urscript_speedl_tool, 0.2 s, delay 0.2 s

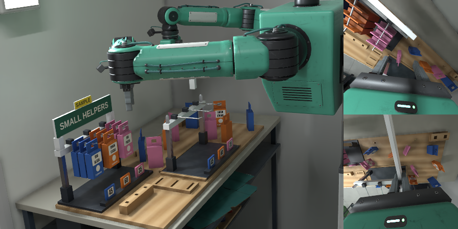R -26 382 1872, 0 100 0, 38 0 93, 8. L -186 457 1647, 0 100 0, 0 0 100, 72. Base. Camera 724, -2 29 96, 100 8 0

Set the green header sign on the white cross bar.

speedl(in_tool([-0.097, 0.007, 0.003, 0.00, 0.00, -0.71]), a=5) # right
rq_move(241) # right
speedl(in_tool([-0.001, 0.001, 0.001, 0.00, 0.00, 0.00]), a=5) # left
rq_move(88) # left
set_base([0.000, 0.000, 0.00])
